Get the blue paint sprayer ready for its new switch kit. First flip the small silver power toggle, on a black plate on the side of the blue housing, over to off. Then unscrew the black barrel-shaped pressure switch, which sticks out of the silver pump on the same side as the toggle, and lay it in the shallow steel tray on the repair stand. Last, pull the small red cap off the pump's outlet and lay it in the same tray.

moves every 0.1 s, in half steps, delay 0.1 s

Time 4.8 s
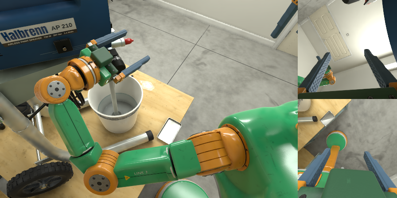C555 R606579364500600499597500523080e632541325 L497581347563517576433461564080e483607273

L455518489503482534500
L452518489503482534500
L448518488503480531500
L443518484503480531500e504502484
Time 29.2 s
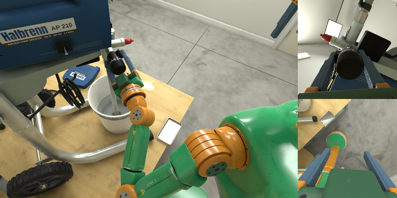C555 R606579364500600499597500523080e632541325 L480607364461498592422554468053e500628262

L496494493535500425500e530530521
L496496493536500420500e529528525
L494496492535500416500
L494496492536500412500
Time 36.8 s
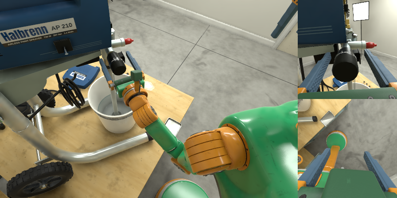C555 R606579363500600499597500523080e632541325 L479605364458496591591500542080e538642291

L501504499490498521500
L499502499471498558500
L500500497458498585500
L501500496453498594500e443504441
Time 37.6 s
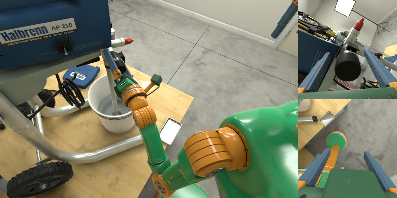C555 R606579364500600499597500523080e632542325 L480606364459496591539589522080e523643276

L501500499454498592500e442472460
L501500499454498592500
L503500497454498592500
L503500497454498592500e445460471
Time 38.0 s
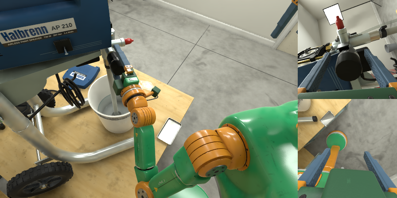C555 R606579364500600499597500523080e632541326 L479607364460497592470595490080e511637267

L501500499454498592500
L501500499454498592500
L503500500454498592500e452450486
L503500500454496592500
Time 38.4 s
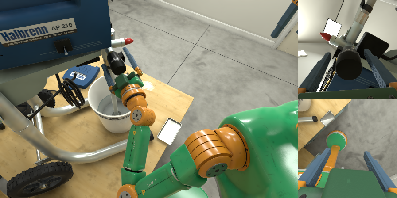C555 R606579364500600499597500523080e632541326 L479607364460499592418545465080e500628262

L501500499465498572500
L503500497483500534500
L503500497
hold
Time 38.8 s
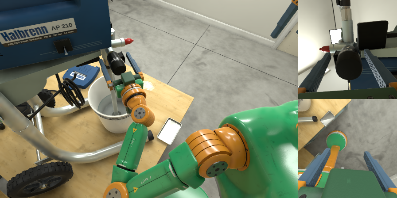C555 R606579364500600499597500523080e632541325 L479608364460499592408499460080e493620261

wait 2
L501498499501500499460
L504498499500500500460
L504500499500500500460
L503500497503500497460
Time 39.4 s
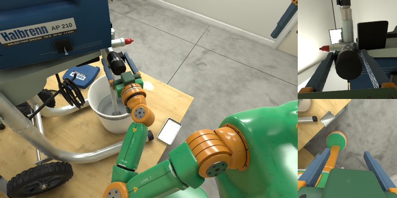C555 R606579364500600499597500523080e632541325 L479608364460500592408500460055e493620261

L501498499512500473490e507512504
L500496497525500449490
L500496497532498436490
L499496496532498433500e526534511
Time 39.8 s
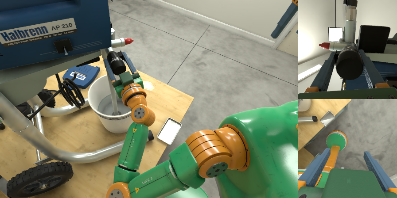C555 R606579363500600499597500523080e632541325 L480607364460499592410522461053e495623261

L499496496532498430500
L499496496530498429500
L497496494530496426500
L497496494532496425500
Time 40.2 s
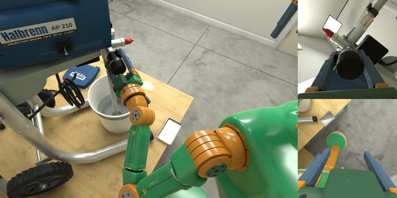C555 R606579364500600499597500523080e631542326 L479607364461498592435571474053e502631263

L497496494533496420500e533528532
R504500496 L497498494535496416500
L497498494536498409500
L497498494539500403500
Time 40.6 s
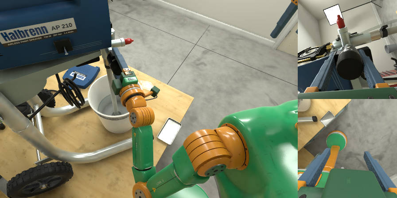C555 R606579364500600499597500523080e632541325 L479606364460497592487599498053e511638268

L497500494539500401500
L496502496546500402500e550518552
L497502497549498402500
L497502497547498401500e554506553
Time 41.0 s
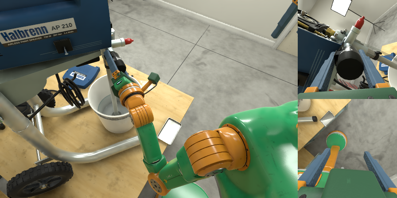C555 R606579364500600499597500523080e632541325 L478606363460501592557578524053e521642278

L500504497546498402500
L503504497544500409500
L506502494528500443500
L506500491
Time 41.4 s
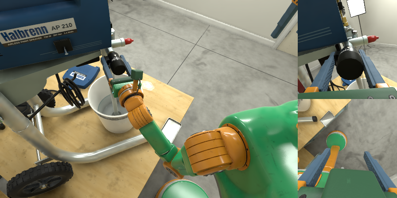C555 R606579364500600499597500523080e632541325 L478606363460499592591510540053e533643289

L504498493
L501498496500500500500
hold
hold
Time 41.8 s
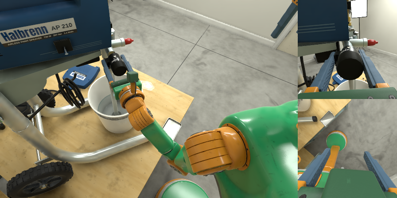C555 R606579364500600499597500523080e632541325 L478606362460500592592500540053e534642290

L514504489499502501500
L528510483499508501500
L541518493501518501500
L550526507501526501500
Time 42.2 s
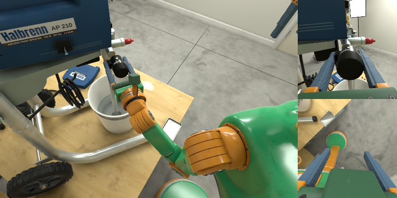C555 R606579364500600499597500523080e632541325 L481607361462500593593500538053e536643287

L558534512500532500500
L567540515500536500500
L571544516500538500500
L567540515500536500500
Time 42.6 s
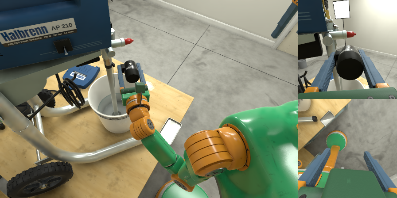C555 R606579364500600499597500523080e632541326 L493615363483499599599500517053e537644278

L543524508499524499500
L517508500
hold
hold
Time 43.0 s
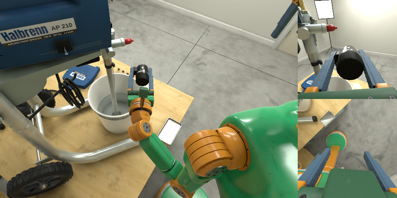C555 R606579364500600499597500523080e632541325 L502620365501500600600499499053e536644275

hold
R501506499e497508500 L501506499e494508497
R501516499e497518500 L501516499e494518497
R500526497e499530501 L500526497501500501500e497528500
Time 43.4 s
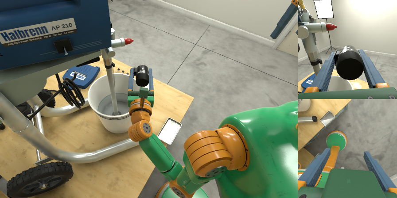C555 R606580364500600499597500523080e632542325 L502621365501500600600499499053e535644274

R501536496e501538501 L500536497e500536500
R503548497e503542500 L501544499e501542499
R503552497e506544500 L501550499e503542500
R501550496e504542501 L501548499e503542500
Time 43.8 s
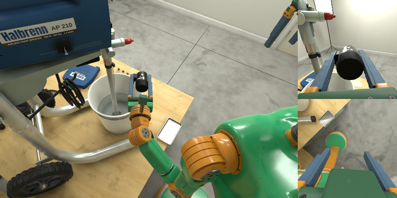C555 R606589364500600499597500523080e632549325 L502630365501500600600500499053e535651273

R500544497e500542500 L501544499e500540500
R501538499e496542501 L503538497e499542501
R501540499e499542501 L500540497e499542501
R501540496e499542501 L500540497e499542501
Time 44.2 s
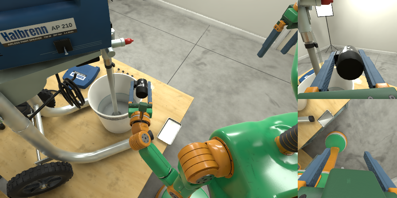C555 R606599364500600499597500523080e633558325 L502640365501500600600500499053e536660273

R501542496e499542501 L501540499e499542501
R501542499e499542501 L501540499e499542501
R501542499e500542503 L501542499e500542500
R501538499e499542501 L500538497e499542501
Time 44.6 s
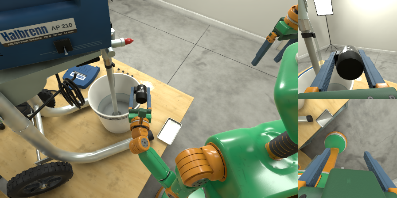C555 R606608364500600499597500523080e633567325 L502649365501500600600500499053e536670273

R500540497e499542501 L500540497e499542501
R501540496e499542501 L501538499e499542501
R503542497e500542500 L501542499e501542501
R501540499e499542501 L501540499e500542503
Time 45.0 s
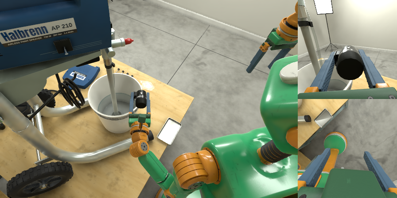C555 R606617364500600499597500523080e633576325 L502658365501500600600500499053e536679273

R501540499e499542501 L501538499e499542501
R500538497e497542500 L501536499e499542501
R500532497e493540501 L500530497e496542504
R503520497e492532503 L500520497e496532504
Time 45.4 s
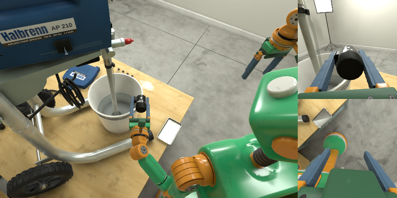C555 R606625364500600499597500523080e633585325 L502666365501500600600500499053e536688273

R503508497
hold
L503500497
R501502499
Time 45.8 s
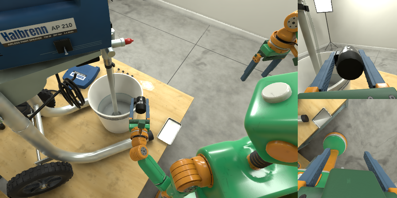C555 R606627364500600499597500523080e632589325 L502668365501500600600500499053e535692274

hold
L503504500
L521522498494508500500
L545546497489516503500
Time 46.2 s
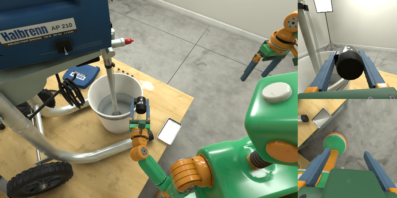C555 R606627364500600499597500523080e632589326 L503669365501500600600500499053e535692274

L562564497484522504500
L572576495482526504500
L575582495480528506500
L573586494480526506500
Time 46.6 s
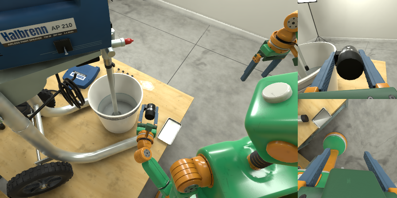C555 R606627364500600499597500523080e632589326 L516683364517511598598502483053e538691269

L571590494480526503500
L568592494480526503500
L564594492482524504500
L561594492483524506500
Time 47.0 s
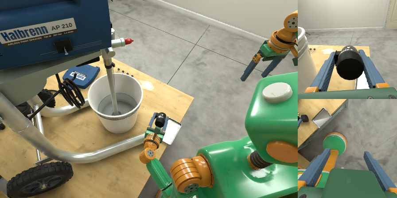C555 R606627364500600499597500523080e632589326 L531702363534525591594502465053e539690266

L558594492484522504500
L552594495484518504500
L542592500487514504500
L534586502492512503500
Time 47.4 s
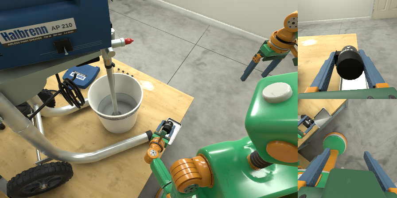C555 R606627364500600499597500523080e632589326 L543723362545535582588501452053e539691268

L521574504493506501500
L511562506
L506548506
L504538504
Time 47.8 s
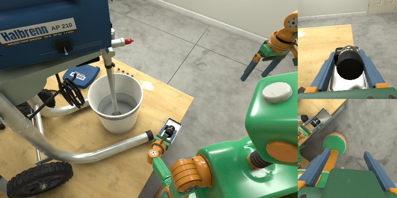C555 R606627364500600499597500523080e632589325 L547738364548537579586500448053e538691275

L501524501
hold
hold
hold
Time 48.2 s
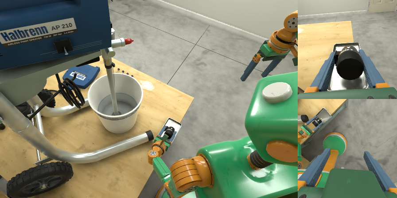C555 R606627364500600499597500523080e632589325 L547742364548538579586500449053e537692278

hold
hold
L497500500
hold
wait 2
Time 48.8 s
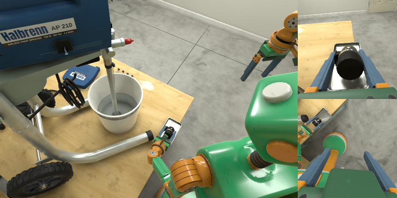C555 R606627364500600499597500523080e632589326 L547742365548538579586500448053e537692278

L507510510501502499500
R500500497 L510522521501504499500
L509526523500504500500
L507522515
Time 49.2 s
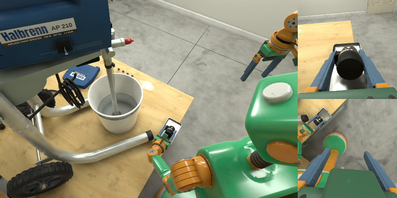C555 R606627364500600499597500523080e632589325 L548745368550537579585499447053e536691283

L504518507500502500500
L503514500
L500508497
hold
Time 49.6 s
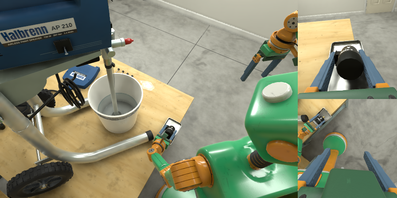C555 R606627364500600499597500523080e632589325 L549749369550537578584500446053e534690289

hold
L501500499500500500510
L501496499500500500509
L499474499
L497448497
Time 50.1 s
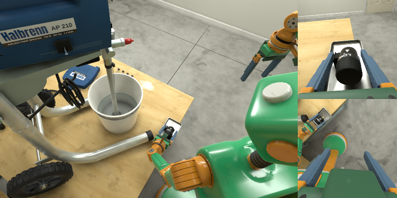C555 R606627364500600499597500523080e632589325 L549749369550537578584500446062e534690289

L497426500501500501500
L494410503503500506500
L485400507504498513500
L476396513506494523500e514500477
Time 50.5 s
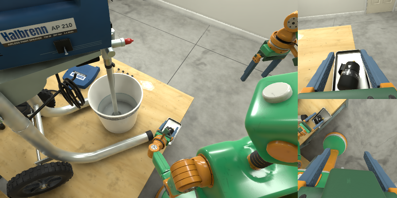C555 R606627364500600499597500523080e632589326 L548734369549539578584502446062e537692279

L469396517507494530500e514500494
L465398519507492532500
L463398520507492535500
L462398522507492535500
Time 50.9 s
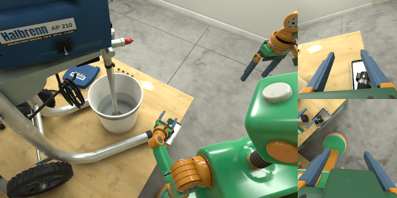C555 R606627364500600499597500523080e632589326 L542712373537545581584521450062e539692277

L462398522507492535500
L462398522506492537500
L463396520506492537500
L463396520507494535500
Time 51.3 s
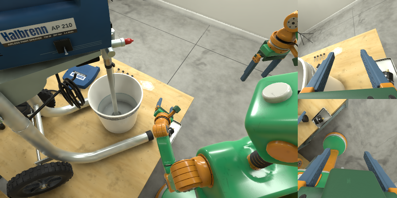C555 R606627364500600499597500523080e632589326 L534691377519549585578545456062e537691287

L462396519507494535500
L462396519506492537500
L462396519507492538500e458450580
L463396517507492538500e458442571
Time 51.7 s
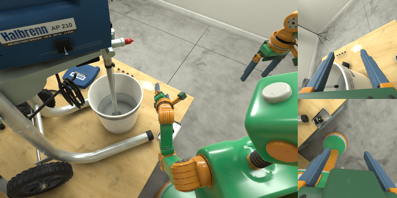C555 R606627364500600499597500523080e632589325 L526669382501548588565567463062e530684305

L463394517506492537500e464432565
L463394517507492535500e468428558
L463394517507492538500
L463394517507492538500
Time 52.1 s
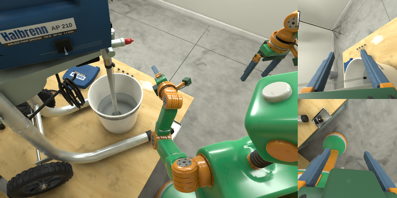C555 R606627364500600499597500523080e632589325 L518646386484542589546583469062e522670320

L463392517507494538500
L462394516507494538500
L458396512507494535500
L452402506507494532500
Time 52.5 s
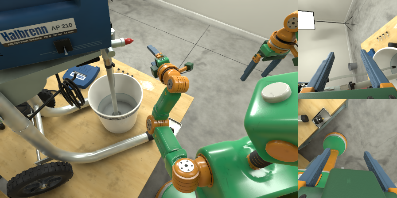C555 R606627364500600499597500523080e632589325 L510624390468532589523594475062e517653327

L442426494506496525500e463458492
L435454481504496516500
L439476474504498507500
L449488475
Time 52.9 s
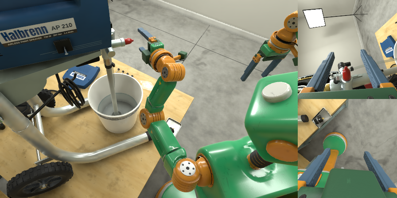C555 R606627364500600499597500523080e632589325 L498608390460523589506597478062e511643327

L460494481
L470496485
L484498490
L497498494
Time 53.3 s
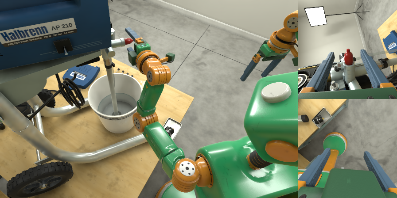C555 R606627364500600499597500523080e632589325 L488606386460521589505598479062e506643324

hold
hold
hold
hold
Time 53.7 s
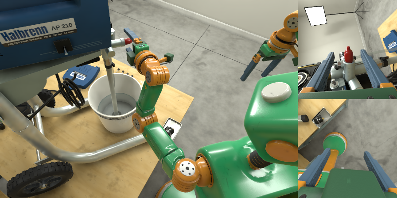C555 R606627364500600499597500523080e632589325 L488606386460521589505598479062e506643324

hold
L503500497
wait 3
L500500497500500500460
L500502497500500500460
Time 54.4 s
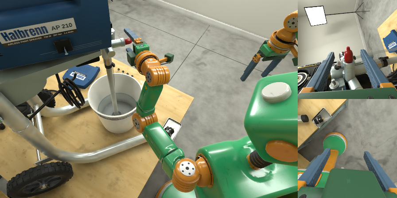C555 R606627364500600499597500523080e632589325 L488606386460521589505598479062e506643324

L501502496500500500460
L503500497500500500466
L507498501
L516498504
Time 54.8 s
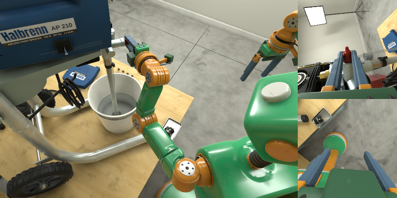C555 R606627364500600499597500523080e632589325 L488607385459522589506598479018e506643324

L524498510
L533500512
L540506514
L544516512500500497500
